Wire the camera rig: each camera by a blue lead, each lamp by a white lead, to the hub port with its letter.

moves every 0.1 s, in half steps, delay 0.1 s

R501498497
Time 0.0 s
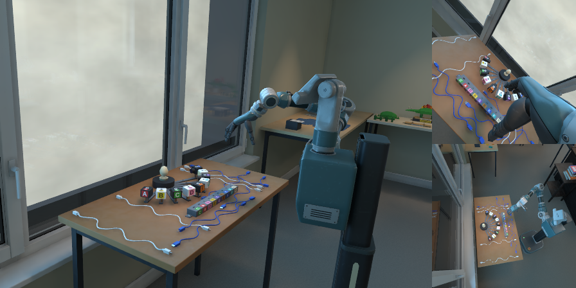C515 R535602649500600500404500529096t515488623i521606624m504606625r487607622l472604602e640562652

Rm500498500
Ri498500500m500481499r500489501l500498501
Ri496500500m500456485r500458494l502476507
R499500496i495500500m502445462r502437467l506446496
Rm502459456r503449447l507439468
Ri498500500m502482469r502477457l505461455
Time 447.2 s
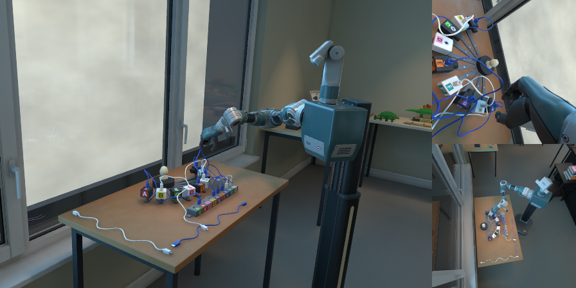C515 R501629702498591542400500495017t515525624i515569626m506543574r490541565l479539560e580594746

R499500468470496499500
R498502449459496498500
R496498427452494499500
R494498410450492497500
R492496394449490496500e478518487
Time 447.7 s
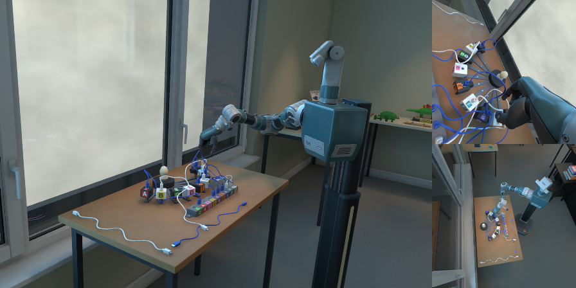C515 R500629689499600510400500491017t515525624i515569626m506543574r490541565l479539560e582602744

R490496382449488494500
R488496372449484494500
R489500367450482493500
R489502363456480491500e451556448
R489504361460478491500
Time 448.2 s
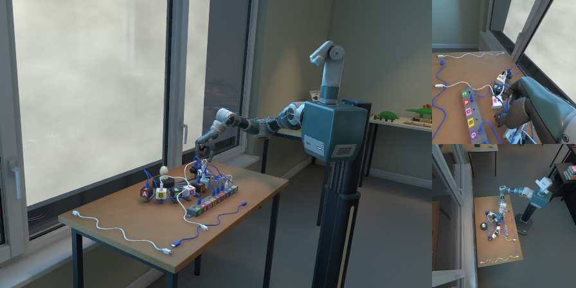C515 R498629655508594466403501478017t515525624i515569626m506543574r490541565l479539560e572607738

R485506358462476491500
R484512359466472489500
R483526363471468490500
R483548370475466490500
R487578385481466490500
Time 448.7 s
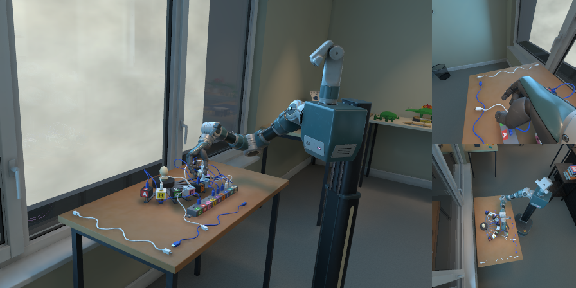C515 R494632619529578445411500454017t515525624i515569626m506543574r490541565l479539560e556624715

R491602407486468492500
R500612436492476495500
R507606461495482498500
R512588481
R511564489500496500500
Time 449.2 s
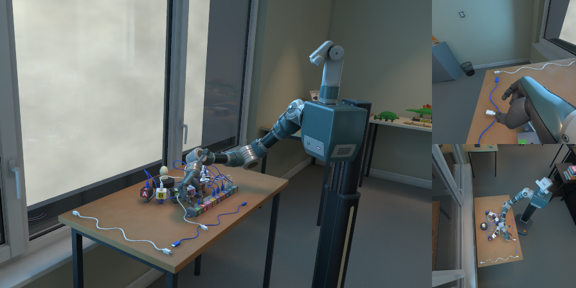C515 R493657600546570446424500435017t515525624i515569626m506543574r490541565l479539560e552634694

R507536495
hold
hold
hold
R515508482499498503500
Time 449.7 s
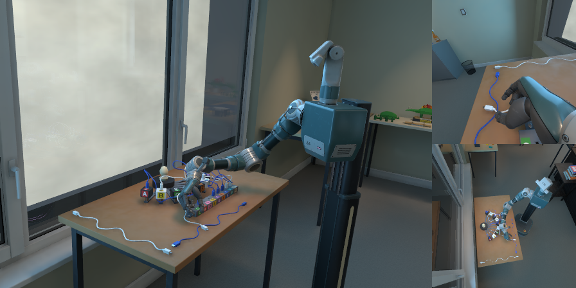C515 R494664599547571447425500434017t515525624i515569626m506543574r490541565l479539560e554636692

R527520464497496503500
R533530458497494503500
R527532464498494505500
R519528476498496505500
R512524487497498503500
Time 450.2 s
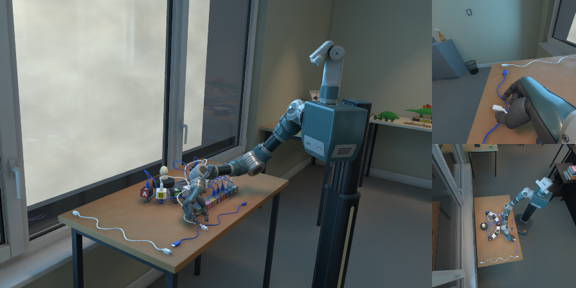C515 R500670591547571447428496431017t515525624i515569626m506543574r490541565l479539560e556639687

R506520493
R504518499
R502514499
R502512499
R504510499
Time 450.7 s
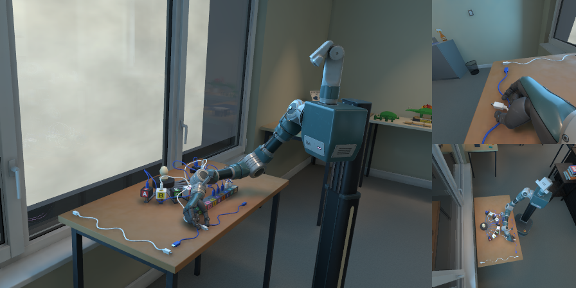C515 R500674590547570446428495431016t518525624i515569626m506543574r490541565l479539560e558641685

Rt496500500
Rl500499500
Rt495500500
Rt494499500i500499500
Rr500500501
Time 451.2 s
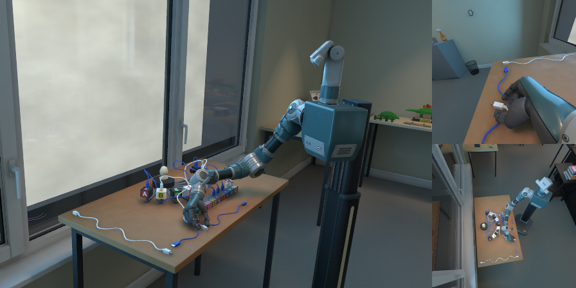C515 R500674590547570446428495431016t518525624i515569626m506543574r490541565l478539560e558641685

Rt496504500i500494500
hold
R506506498t497505500i500494500
Rt497505500i500493500
Rt497505500
Rt497505500i501493500
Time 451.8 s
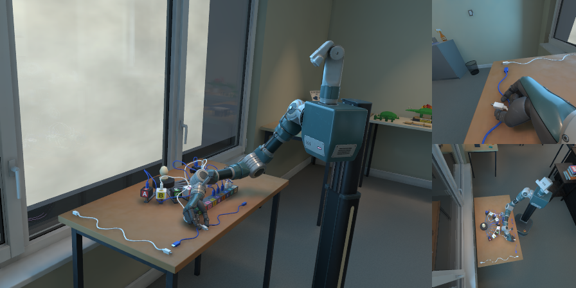C515 R500674590547570446428495431010t518528625i516563626m506543574r490541566l478539560e558641685

R504508500t497506499i501492499
Rt497506499i501492499
Rt496506499i500493499
Rt497509498i501490497m500500499r500500499
Rt498518494i503482493m500500497r500500497l501501498
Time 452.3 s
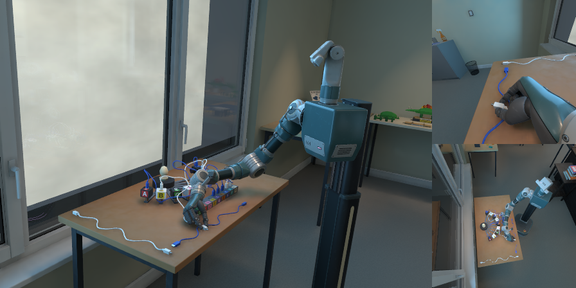C515 R500674590546570446428494431003t518532625i516556627m506543574r490541566l478539560e558641685

Rt499525491i504475489
Ri504476489m500500497r500500497l501501497
Rm500500497r500500497
Rm500500497l500500498
R504494499m500500497r500500497l500500498
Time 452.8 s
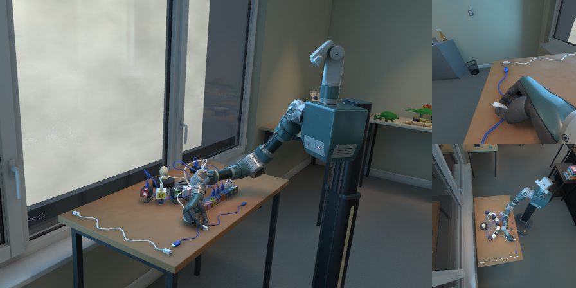C515 R500674590547570446428495431001t519534625i517555626m506543570r490541562l479540556e558641685

R504472500
R500438500503500503500t499521492i503479491m500500497r500500497l500501498
R498408501507500508500t499514496i502485495m500500497l500501498
R494390502514500514500t499513496i501486495m500500497r499501497l500501498
R490378508522502519500t500515495i501483494m500501498l500501498
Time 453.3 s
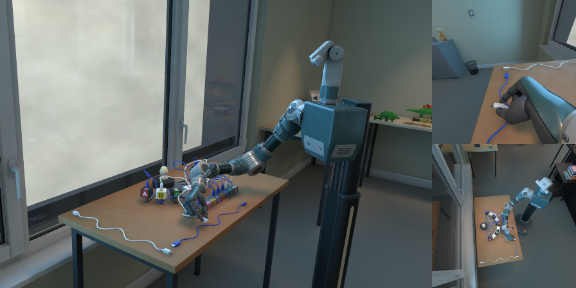C515 R500663590545573448428495431001t516534625i518555627m506543565r491541559l479541553e555638688

R492378512529504526500t501518494i503481493
R497390514535506530500t502520493i504479491m500501499r500501499l500501499
R508414516538506533500t502522492i504477490m500501499
R518440519540504532500t503524491i505476489r500502499
R525466527540504532500
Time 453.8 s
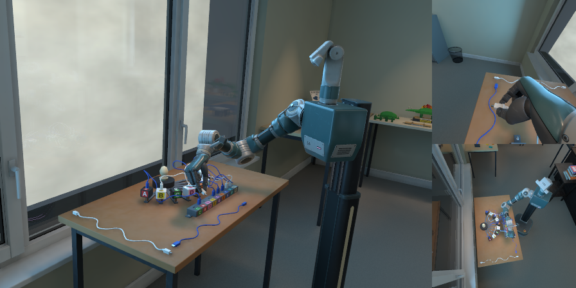C515 R498636595523592469427496432001t515533625i516555626m506545563r490542556l478542551e543626692

R527484537540506532500t502524491
R523496551540506532500
R516498566540504532500
R509504582540504532500
R503508593540506532500
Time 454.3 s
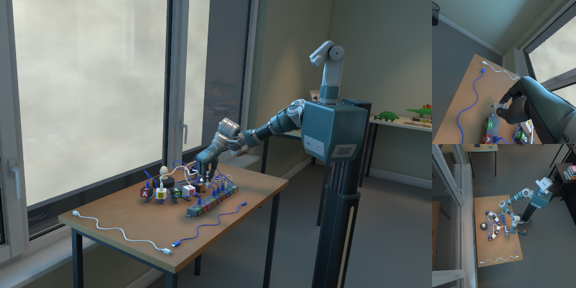C515 R502632608493600504424497435002t515533625i516555626m506545563r490543556l478542551e539619696

R504522601541506530500
R511536603541506530500
R519554597542506531500
R528572588542506531500
R531584565538504528500
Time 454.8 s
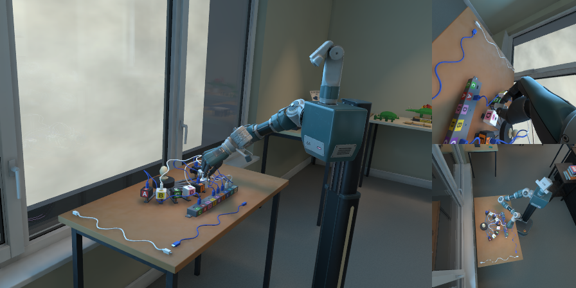C515 R502639636467586539421498438002t515533625i516555626m506545563r490543556l478542551e545614712

R525584538530502523500
R514572516520502514500
R506552504509502507500t502521492i504480491
R503530501t501515495i502486495
Rt501512496i502488496
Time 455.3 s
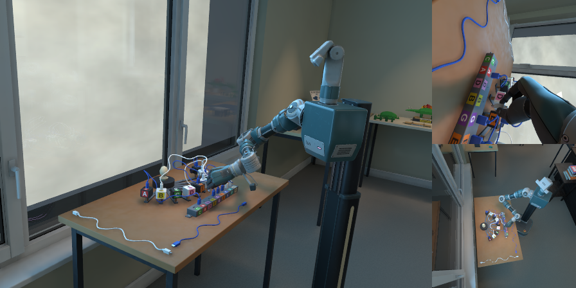C515 R506658646455568558420498440002t515534625i516555626m506545563r490543556l478542551e553620716

hold
hold
hold
hold
hold
R505502496493506503500
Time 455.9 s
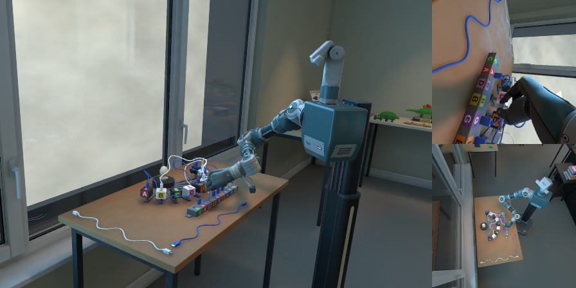C515 R506659646455568557420498440002t515533625i516556626m506545563r490543556l478542551e553621716

R506506493484512504500
R506510493482514503500
R504508494482512503500
R505508496488508502500
R503506497
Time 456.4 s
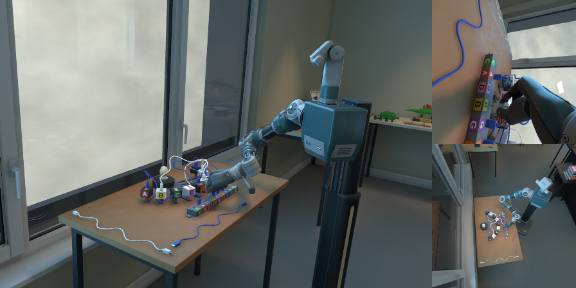C515 R507661645458574553415489448002t515533625i516556626m506545563r490543556l478542551e555623715

R500504500
hold
R499502503
R498502501
R498500501
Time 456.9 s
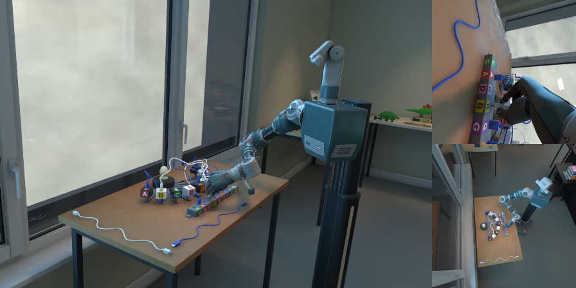C515 R507663645459575552415488450002t515533625i516556626m506545563r490543556l478542551e556623715

R498498501
R498500501
hold
hold
R506500498
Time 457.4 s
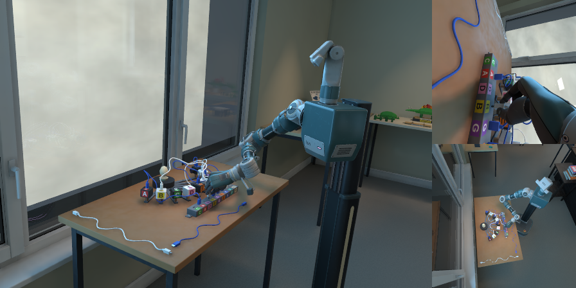C515 R506663646459575552414488450002t515533625i516556626m506545563r490543556l478542551e556623715

R506502498
R506504498
hold
Rt501513496i502485495
Rt502515496i503483494
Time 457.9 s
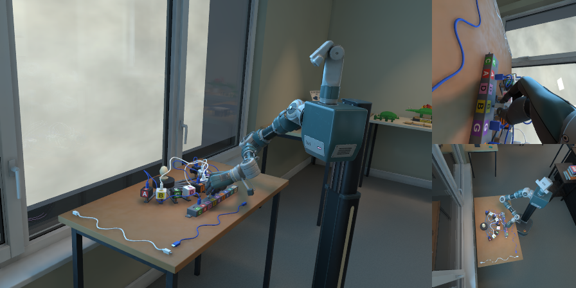C515 R506663646459575552415488450002t515534625i516556627m506545563r490543556l478542551e556623715

Rt502517494i504481492
Rt502520493i504479491
Rt502521492i501478490
Rt505522492i498477489
Rt507519494i501480492
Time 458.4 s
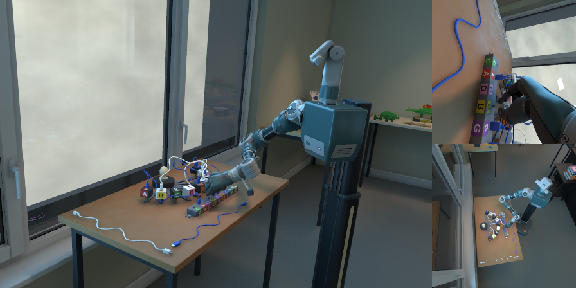C515 R506664645459575552415488449001t512534624i519555626m506545563r490543556l478542551e556624715

Rt507516495i501483493
Rt506512497i500488496
hold
hold
Rt505513496
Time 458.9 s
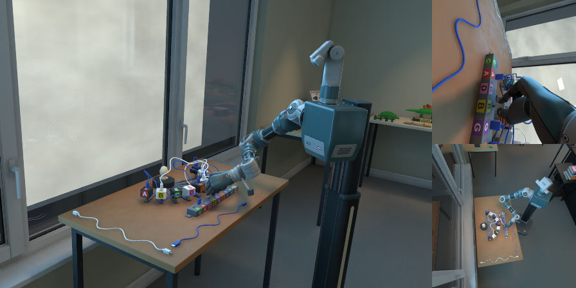C515 R507664646459575552415488450002t514533625i517555627m506545563r490543556l478542551e556623715

hold
hold
R502502499t505515496i503486495
R503506501498500501500t505517495i503484494
R503506501489500493500t505519494i503482493
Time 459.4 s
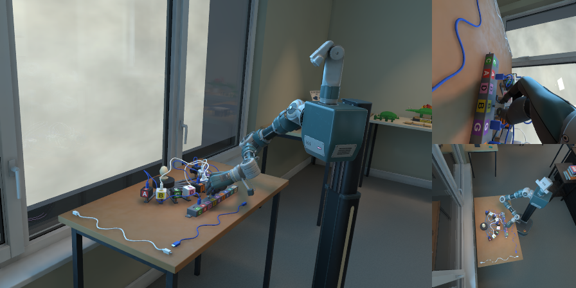C515 R507664646459575552414488450002t515533625i516555627m506545563r490543556l478542551e556624715

R501504504479500489500t505522492i503478490e502474529
R500502506473500485500t506525491i504475489
R500504504475500484500t507528489i505473487
R501506502483500489500t507530487i506470485
R503508501t508533485i507467483
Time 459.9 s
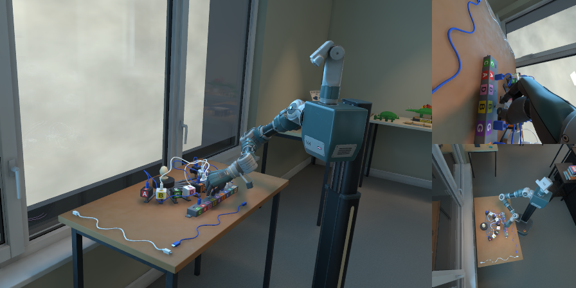C515 R507664646467586538413488452001t514534625i516555626m506545563r490543556l478542551e557618721

R504510500t505532485i507467482
R504512500
R503514503i507466482
R504516505
R507516506
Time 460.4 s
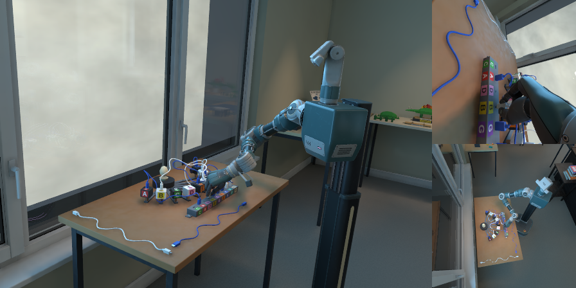C515 R507665646468588535413487452000t511536624i516556627m506545563r490543556l478542551e557617722

R511516507
R510518505
R509518501
R508518499
R504514500
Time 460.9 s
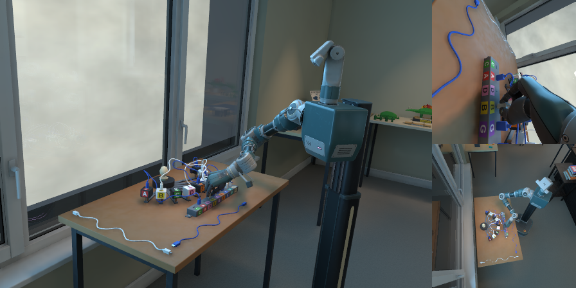C515 R507666646467588535413487452000t510537623i516557627m506545563r490543556l478542551e558618722

R503512503
R501512504
R500512506
R503512507
hold
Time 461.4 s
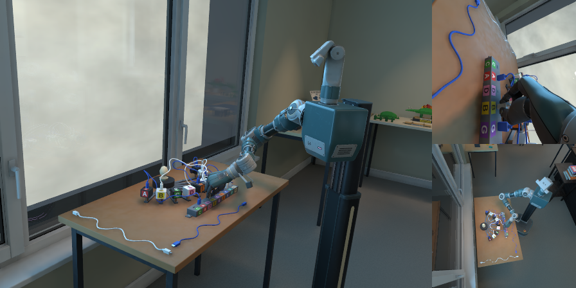C515 R507666646468588535413487452000t509537623i516556627m506545563r490543556l478542551e558618722

R505512507
hold
hold
R503506503t509526489i506469485m500500501r500500501
R502502499t507511496i503486493m500500502r500499502l500499501
R502500499t506492500i500507498m500499506r500499505l501499504
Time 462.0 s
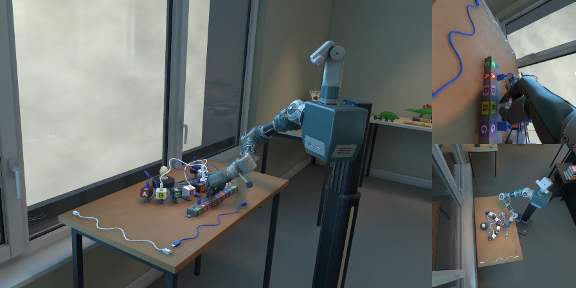C515 R507666646468588535413487452000t510537623i516556627m506545563r490543556l478542551e558618722

R504500499t505486501i498515499m500499506r500498505l501498505
Rt505485501i498517499r500499504l500499504
R505492496t501490501i498512500m500500502
R506472493t500497500i499503500m500500502r500500502l500500502
R509448490m500499505r500500502
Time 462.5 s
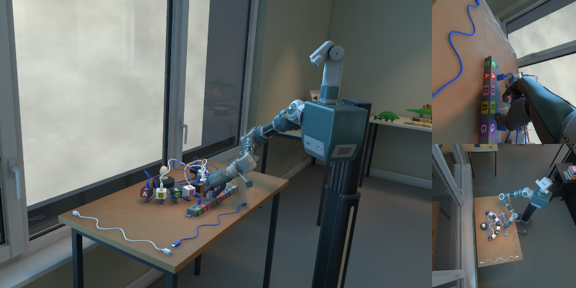C515 R507665645469588536413488452023t515521624i515573625m506544570r490541562l478540556e558618722

R510422486497504499500t500501500m500500502r500500502
R509402479492508496500m500500502r500500502l500500501e468486484
R501388468484514491500m500500501e456490467
R486386458478520487500r500499501e448498447
R466408455471526485500r500499501l501499501
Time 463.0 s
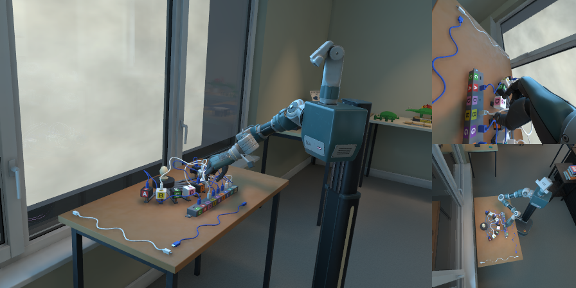C515 R508642640475592530409488459021t515522624i515572625m507543573r490541565l478540558e551616718

R448438453467530485500
R434468454465532485500
R426488455464532490500
R428500450463530492500
R436504443462530495500
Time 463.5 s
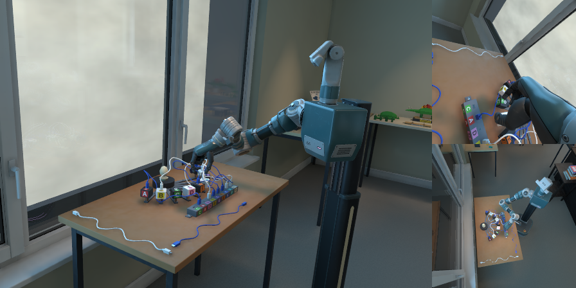C515 R493631627492600505401493489021t515522624i515572625m507543574r490540566l479539559e542620701

R453504430463530497500
R470502419463530499500e496524433
R489502408463530503500e503528428
R505504400462530506500e512534425
R521510396462528508500
